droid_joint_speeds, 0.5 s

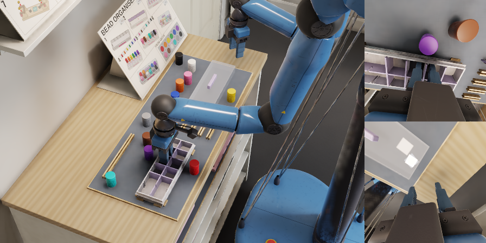R joints 0 -4 112 0 -108 -45, 403 -216 81, 0 0 -100, 70 -71 0, 46. L joints 17 4 94 0 -99 -17, 448 328 35, 0 0 -100, 0 -100 0, 19. Torso joints 763. Base. Camera -40 1305 1344, 28 -63 -72, -92 -40 -1

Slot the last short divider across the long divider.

[0.00, 0.00, 0.00, 0.00, 0.00, 0.00, 0.51, -0.03, 0.01, 0.14, 0.00, -0.16, 0.20, 0.77, 0.000, 0.000, 0.000, 0.000]
